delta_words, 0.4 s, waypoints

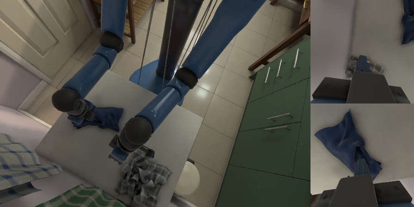R -246 668 129, -1 100 -6, -44 -6 -90, 0. L -105 591 -32, -40 85 -35, 39 50 77, 0. Base. Camera 1521, 8 95 30, 100 -8 0

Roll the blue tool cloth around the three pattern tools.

R left 2 down 1 away 4 ccw 3 open 25 L up 1 B500500500
